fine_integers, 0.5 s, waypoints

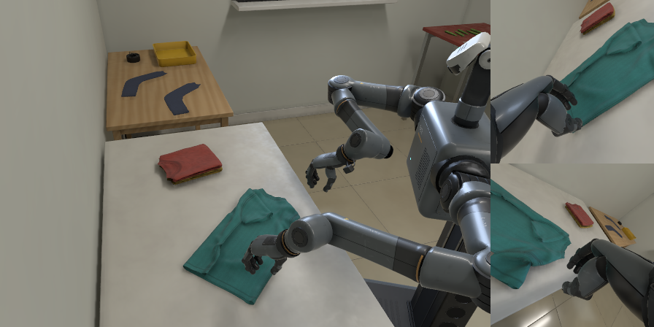R 401 -2 898, 0 -1 -100, 92 -39 0, 28, tips 17 25 123, 25 69 125, 6 69 125, -15 69 121. L 524 339 872, 1 0 -100, -94 33 -1, 28, tips 17 -25 123, 25 -69 124, 6 -69 125, -15 -69 121. Base. Camera 464 999 1671, 15 -80 -58, -98 -19 2
40125,-173,89804,26118,17329,-96,2771,1701,2454,12349,2549,6875,12508,560,6875,12479,-1456,6906,12095,52413,33882,87183,-18164,25563,-57,2757,1707,-2467,12341,2550,-6854,12412,560,-6894,12463,-1457,-6927,12123,0,0,0

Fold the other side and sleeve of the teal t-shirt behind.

39273,7977,85408,25517,18153,-84,2781,1690,2453,12348,2557,6866,12510,560,6867,12482,-1464,6898,12098,52421,33901,87137,-18169,25566,-70,2743,1703,-2437,12340,2543,-6843,12443,560,-6827,12484,-1424,-6859,12121,6,0,-3
